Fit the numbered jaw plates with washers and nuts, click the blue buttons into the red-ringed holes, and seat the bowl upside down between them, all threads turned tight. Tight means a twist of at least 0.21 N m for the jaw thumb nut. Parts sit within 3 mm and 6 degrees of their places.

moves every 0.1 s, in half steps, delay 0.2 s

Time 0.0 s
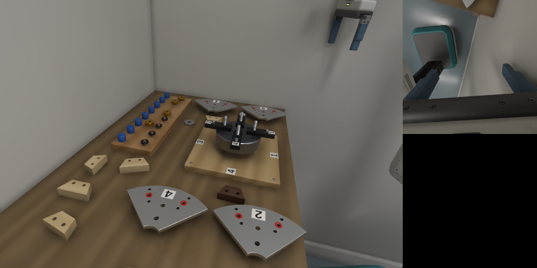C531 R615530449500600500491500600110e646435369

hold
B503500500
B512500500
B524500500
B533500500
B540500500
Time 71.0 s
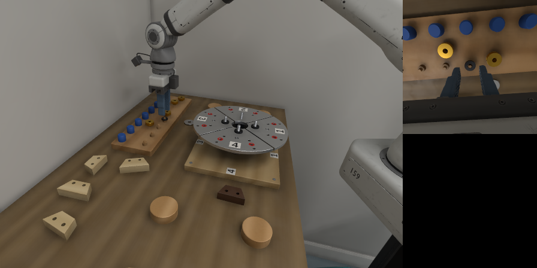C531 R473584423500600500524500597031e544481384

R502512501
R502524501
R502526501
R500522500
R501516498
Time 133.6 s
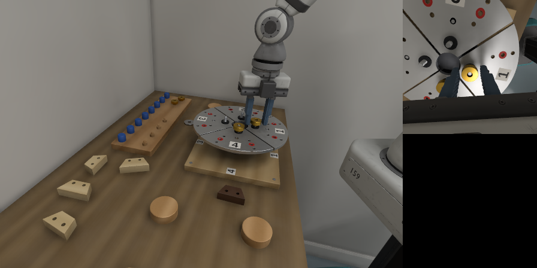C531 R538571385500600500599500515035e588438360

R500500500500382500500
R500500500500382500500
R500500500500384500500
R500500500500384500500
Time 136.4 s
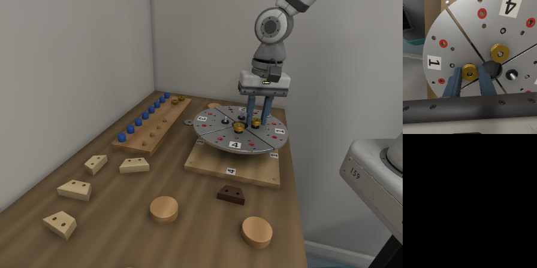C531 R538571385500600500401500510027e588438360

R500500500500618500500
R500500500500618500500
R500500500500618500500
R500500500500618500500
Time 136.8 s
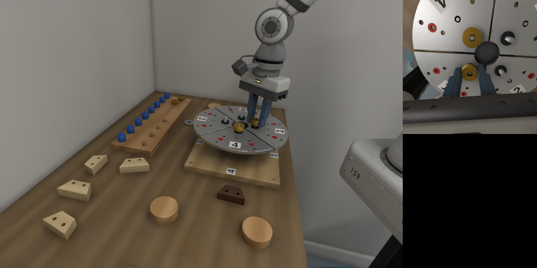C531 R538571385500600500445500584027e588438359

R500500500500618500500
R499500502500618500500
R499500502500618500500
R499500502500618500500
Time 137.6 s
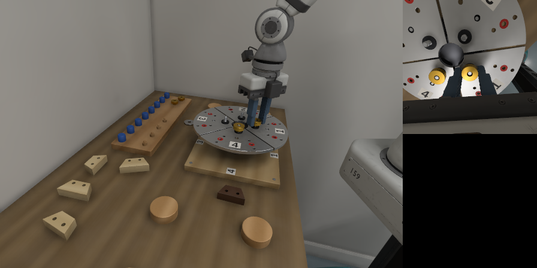C531 R538571385500600500593500536027e588438359

R501500503500618500500
R501500503500618500500
R501500503498618499500
R502500501498616499500
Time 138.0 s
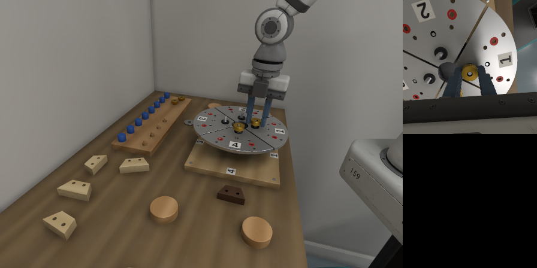C531 R538571385500600500587501450027e588438359

R502500501501616498500
R502500501501618498500
R502500501501610498500
R502500501500568500500
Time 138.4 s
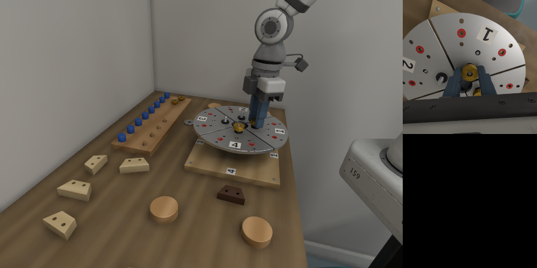C531 R538571385500600500505500400027e588438359

R502500501500524500500
hold
hold
R502500501500492500510
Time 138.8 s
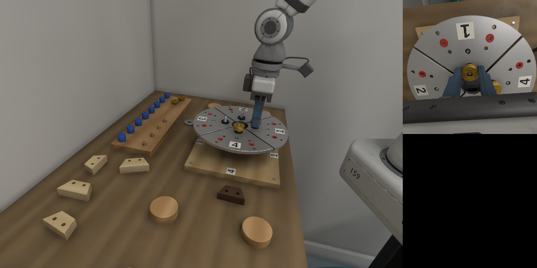C531 R538571385500600500474500403027e588438360

R502500501500480500508
R502500501500442500500
R500500500500402500500
R500500500500384500500
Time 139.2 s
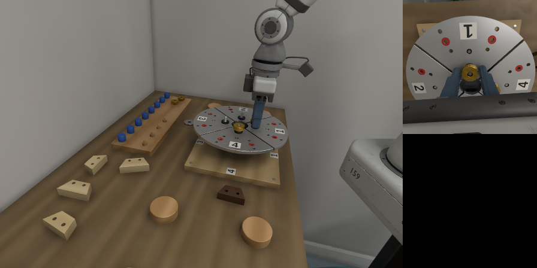C531 R538571385500600500486500401035e588439360

R500500500500382500500
R500500500500382500500
R500500500500382500500
R500500500500382500500
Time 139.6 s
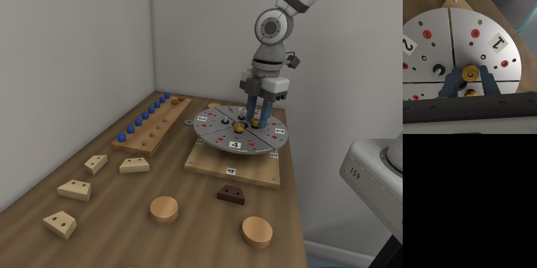C531 R538572385500600500566500425035e588439360

R500498500498384499500
R500498500498384499500
R500500500499382502500
R500500500499382502500
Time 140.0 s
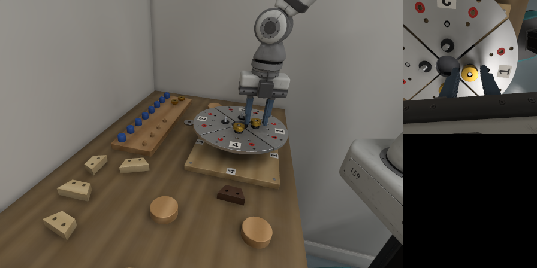C531 R538571385500600500600500503035e588439360

R500500500500382500500
R500500500500382500500
R500500500500382500500
R500500500500382500500
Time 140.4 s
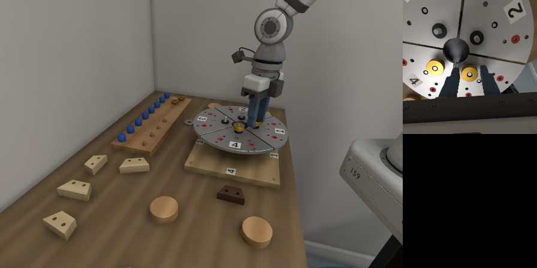C531 R538572385500600500560500580035e588439360

R500500500500382500500
R500500500500384500500
R500498500499384502500
R500498500499382502500
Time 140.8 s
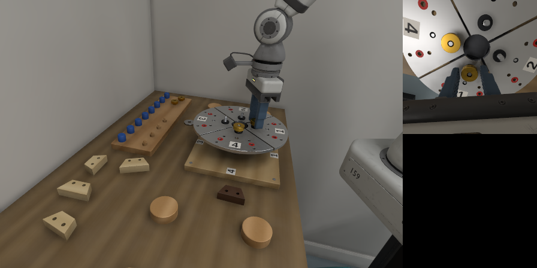C531 R538572385500600500475500597035e588439360

R500500500500382500500
R500500500500382500500
R500500500500382500500
R502500501500382500500
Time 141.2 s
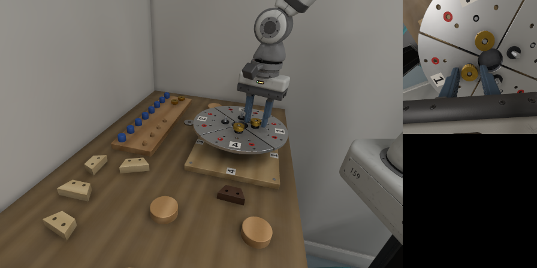C531 R538571385500600500409500542035e588439360

R501500498499382502500
R500500500499384502500
R500500500500392500500
R500500500500432500500
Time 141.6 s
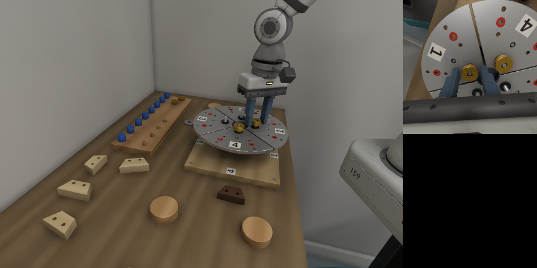C531 R538572385500600500410500456035e588439360

R500500500500476500500
R500498500500496500500
hold
R500500500500502500465
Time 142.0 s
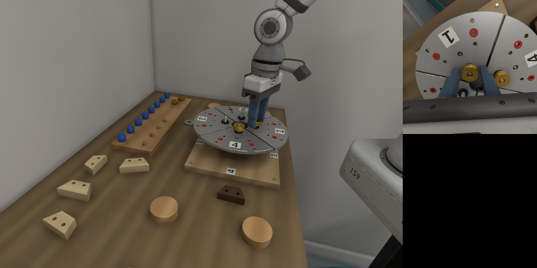C531 R538572385500600500436500423035e588439360

R500500500500508500500
R500500500500520500500
R500500500500558500500
R500500500500596500500
